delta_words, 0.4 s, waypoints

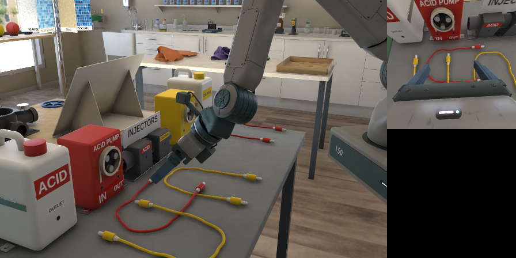R -56 358 762, -62 74 27, 39 -1 92, 110. Base. Camera 472, 0 33 94, 100 0 0

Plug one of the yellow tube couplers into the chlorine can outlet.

R left 4 up 2 near 14 cw 2 tipleft 3 B500500500
